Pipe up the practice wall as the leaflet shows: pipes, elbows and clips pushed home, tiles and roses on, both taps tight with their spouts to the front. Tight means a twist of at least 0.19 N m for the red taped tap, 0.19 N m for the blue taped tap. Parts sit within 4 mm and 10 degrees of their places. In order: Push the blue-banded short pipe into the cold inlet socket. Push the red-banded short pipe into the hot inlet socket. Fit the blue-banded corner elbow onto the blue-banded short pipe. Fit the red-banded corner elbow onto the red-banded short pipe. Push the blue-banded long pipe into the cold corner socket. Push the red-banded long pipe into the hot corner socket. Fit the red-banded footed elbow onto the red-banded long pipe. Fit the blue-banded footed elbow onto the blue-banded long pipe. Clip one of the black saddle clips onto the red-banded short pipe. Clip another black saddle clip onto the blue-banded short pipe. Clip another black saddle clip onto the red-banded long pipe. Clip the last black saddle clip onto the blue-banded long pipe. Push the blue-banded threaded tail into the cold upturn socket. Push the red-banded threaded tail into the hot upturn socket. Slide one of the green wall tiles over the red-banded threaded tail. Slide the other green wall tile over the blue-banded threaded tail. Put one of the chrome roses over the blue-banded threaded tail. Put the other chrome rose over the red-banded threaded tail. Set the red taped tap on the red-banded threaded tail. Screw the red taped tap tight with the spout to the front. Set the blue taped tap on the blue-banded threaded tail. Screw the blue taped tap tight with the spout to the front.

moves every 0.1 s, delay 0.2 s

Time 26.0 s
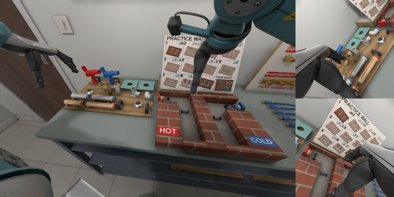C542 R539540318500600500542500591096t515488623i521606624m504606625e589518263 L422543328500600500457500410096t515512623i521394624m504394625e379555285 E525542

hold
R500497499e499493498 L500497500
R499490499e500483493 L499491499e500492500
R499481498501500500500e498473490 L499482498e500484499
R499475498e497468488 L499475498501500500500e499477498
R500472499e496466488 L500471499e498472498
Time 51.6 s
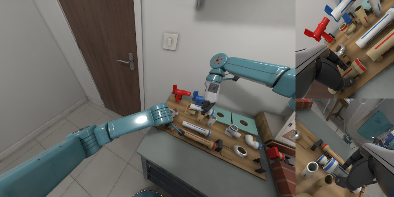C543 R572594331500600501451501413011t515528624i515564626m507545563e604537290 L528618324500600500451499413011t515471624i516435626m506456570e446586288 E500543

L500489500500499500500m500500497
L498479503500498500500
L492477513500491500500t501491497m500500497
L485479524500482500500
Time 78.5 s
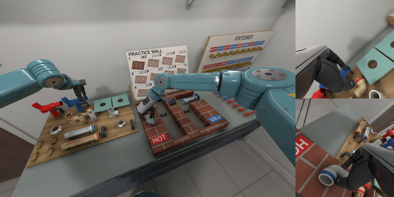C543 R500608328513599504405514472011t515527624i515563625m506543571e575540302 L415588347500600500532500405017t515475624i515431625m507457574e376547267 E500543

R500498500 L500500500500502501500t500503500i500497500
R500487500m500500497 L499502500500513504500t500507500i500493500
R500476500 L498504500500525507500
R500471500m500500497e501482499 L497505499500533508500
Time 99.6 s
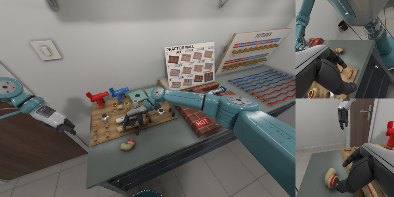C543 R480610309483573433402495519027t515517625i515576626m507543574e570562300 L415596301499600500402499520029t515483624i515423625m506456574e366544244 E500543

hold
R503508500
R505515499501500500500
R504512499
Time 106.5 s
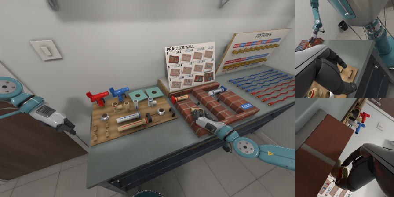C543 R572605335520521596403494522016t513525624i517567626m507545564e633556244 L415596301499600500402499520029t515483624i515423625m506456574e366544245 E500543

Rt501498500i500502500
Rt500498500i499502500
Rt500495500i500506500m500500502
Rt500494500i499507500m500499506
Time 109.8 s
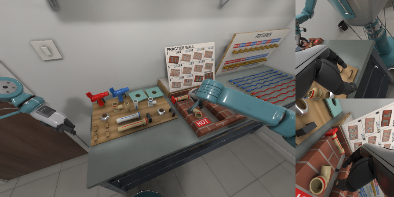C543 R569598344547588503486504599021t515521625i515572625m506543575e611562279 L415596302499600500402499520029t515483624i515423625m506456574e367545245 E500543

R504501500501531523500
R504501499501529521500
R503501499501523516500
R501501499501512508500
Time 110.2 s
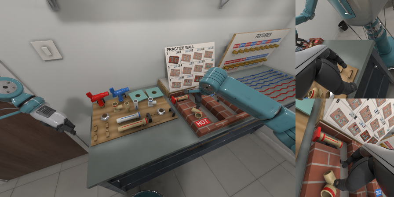C543 R569598345510599486531510595021t515521625i515572625m506543575e609565280 L415596302499600500402499520029t515483624i515423625m506456574e367545245 E500543

hold
R500500500
hold
R500504499
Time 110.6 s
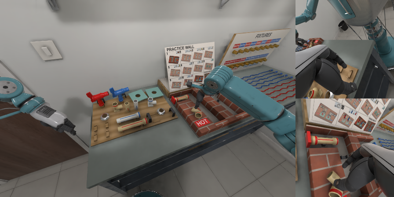C543 R569599345492599487549515586021t515521625i515572625m506543575e610567278 L415597302500600500402500520029t515483624i515423625m506456574e367545245 E500543

R499513497501500500500
R499521495
R499522496
R499518497
R499510499
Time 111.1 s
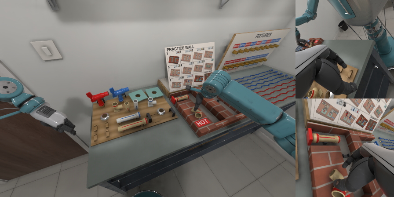C543 R569604343493599488549514586021t515521625i515572625m506543575e611569277 L415597302500600500402500520029t515483624i515423625m506456574e367545245 E500543

hold
hold
Rt500506500i500496500
hold
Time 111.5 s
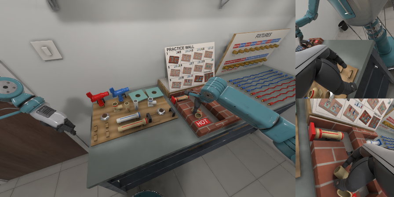C543 R568608343493599488549514586021t515521625i515572625m506543575e611571275 L415596302500600500402499520029t515483624i515423625m506456574e367545245 E500543

Rt500506500i500496500
Rt500505500i500495500
Rt500505500
Rt500500499i500498500
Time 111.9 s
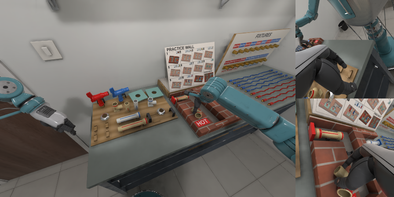C543 R568608343493599488549514586014t515527625i515569625m506543574e611571275 L415597302499600500402499520029t515483624i515423625m506456574e367545245 E500543

Rt500503499i500497499m500500499
Rt501508498i501493498m500500497
Rt501511497i501490497
Rm500500497
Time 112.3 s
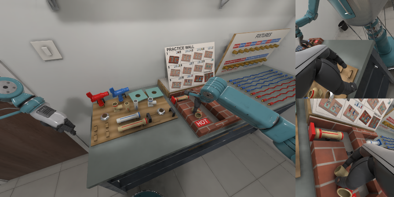C543 R568608343493599488549514586012t515528624i515567625m506543574e611571275 L415597302499600500402499520029t515483624i515423625m506456574e367545245 E500543

Rm500500497
Rm500500497
Rm500500497
hold
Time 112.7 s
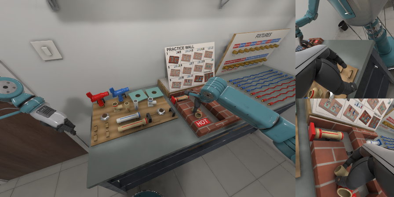C543 R568608343493599488549514586010t515530624i515566625m506544570e611571275 L415597302499600500402499520029t515483624i515423625m506456574e367545245 E500543

Rm500500497
R500498501
R501492504501498499500m500500497
R502489511502493498500
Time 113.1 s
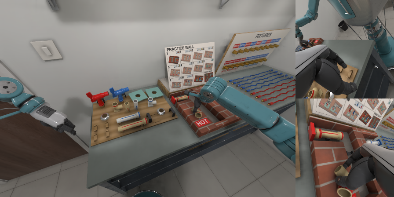C543 R568608343493599488549514586010t515530624i515566625m506544566e611571275 L415596302499600500402499520029t515483624i515423625m506456574e367545245 E500543

R505492523505485498500m500501498
R507497534507478497500
R509499544509472496500e502492503
R510499550511468495500e499491506
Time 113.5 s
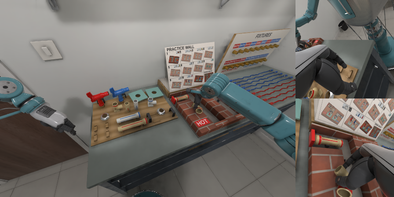C543 R570605350497600492535509593010t515530624i515566625m506544564e611569277 L415597302500600500402499520029t515483624i515423625m506456574e367545245 E500543

R511499552511467495500
R511499549511469495500
R510500542510473496500
R508502533508479497500
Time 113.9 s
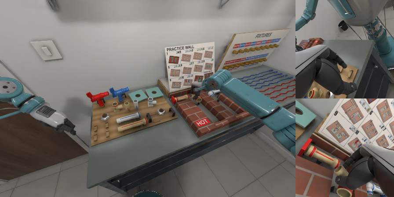C543 R574605371504600506490495599010t515530624i515566625m506545563e609566280 L415596302499600500402499520029t515483624i515423625m506456574e367545245 E500543

R504508520506487498500
R502510510504494499500
R501507503
R500502501
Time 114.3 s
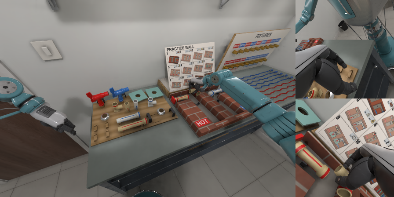C543 R577607383505598517465486592010t515530624i515566625m506545563e604565284 L415597302499600500402499520029t515483624i515423625m506456574e367545245 E500543

hold
hold
R499511499503498496500
R498522498506496492500
R498525498505497494500
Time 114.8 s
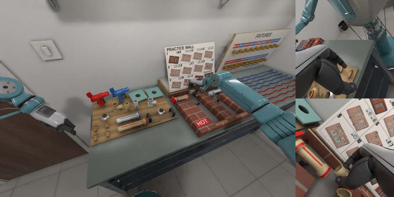C543 R577608384505598518464485592010t515530624i515566625m506545563e604566284 L415597302499600500402499520029t515483624i515423625m506456574e367545245 E500543

R499519499502499498500
R499512500
R499506500
R498502499
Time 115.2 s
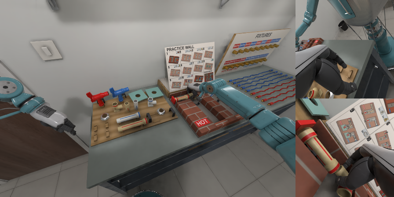C543 R577617384512596524459483590010t515530624i515566625m506545563e603570282 L415597302499600500402499520029t515483624i515423625m506456574e367545245 E500543

R496501498
R493500497
R492500497
R494500498
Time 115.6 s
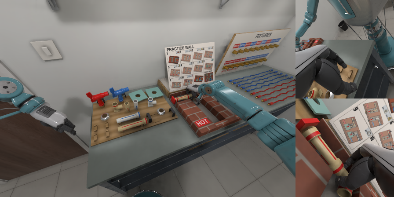C543 R576618383512596524459483590010t515530624i515566625m506545563e603571282 L415597302499600500402499520029t515483624i515423625m506456574e367545245 E500543

hold
hold
R499500500t500504499i501495499
R500500500t500499500i500499500
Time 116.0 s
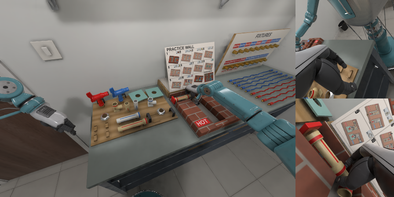C543 R574618383512596524460483590010t515530624i515566625m506545563e603571282 L415597302499600500402499520029t515483624i515423625m506456574e366545245 E500543

Ri500501500
R500498500t500499500i500502500
R499488500t500498500i500502500
R501479501498501499500t501500500i501499500m500499511
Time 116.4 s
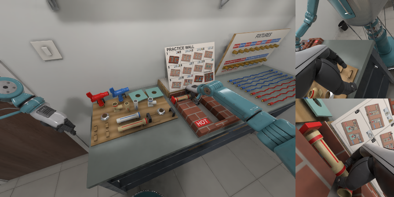C543 R574618383512596524460483590012t515528624i515568625m506545563e603571282 L415597302499600500402499520029t515483624i515423625m506456574e367545245 E500543

R510480505492504496500t501505499i501494499m500499509
R520488509486506494500t501508499i501492499m500500503
R525496510488505496500t500502501i500497501m500500503
R525503509t500501501i500498501m500500503
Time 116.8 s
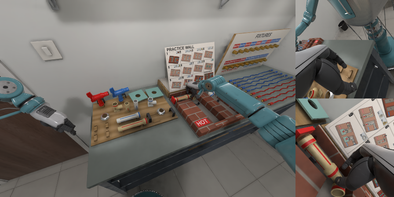C543 R576612383515597519461488591011t515529624i515567625m506543571e602568285 L415596302499600500402499520029t515483624i515423625m506456574e367545245 E500543

R517512505499501499500t500501501i500497501
R506517502t499504500i500494500
R498517500t499504500i500494500
R493511499t500505500i500493500
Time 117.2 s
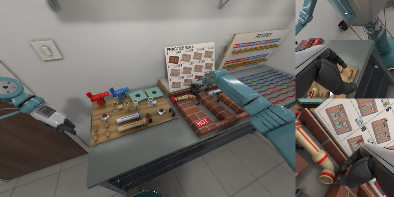C543 R585613386519598507465500594005t516532624i516562626m506543574e597564290 L415596302499600500402499520029t515483624i515423625m506456574e366545245 E500543

R491506498t501504500i501494500
R489502497t502505500i501494499
R489502499t504506500
R490502501t506505500
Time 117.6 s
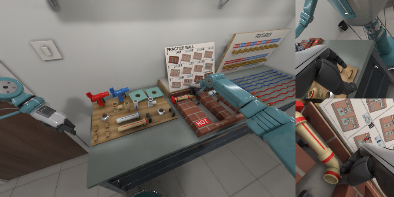C543 R584618386520598508466500594000t511537624i516555626m506543574e596566290 L415596302499600500402499520029t515483624i515423625m506456574e366545245 E500543

R490502502t508507498i501494498
R490501502t508512497i501490497m500500497
Rt509516495i502488495
Ri502490496m500500497
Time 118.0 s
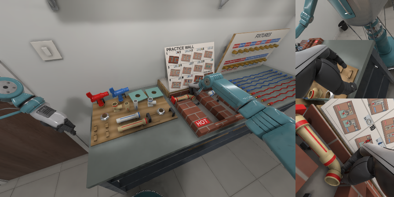C543 R582618386520598507466500594000t507536625i517550625m506543574e595566290 L415596302499600500402499520029t515483624i515423625m506456574e366545245 E500543

Rt506510497i502492497m500500497
Rt506511496i502491496m500500497
Ri501490496m500500497
R505499500m500500497
